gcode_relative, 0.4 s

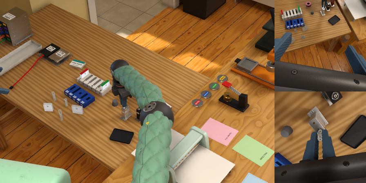R 1070 -146 76, 0 0 -100, -89 -45 0, 9. L 845 288 436, 39 -66 -64, -91 -39 -16, 110. Camera -463 -304 1571, 73 4 -68, 1 -100 -5

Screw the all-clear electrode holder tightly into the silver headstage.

T1 G91 G1 X-0.3 Y-0.1 Z0.1 A-0.3 B0.0 C-47.0 S8.1
T2 G91 G1 X-0.3 Y0.4 Z0.1
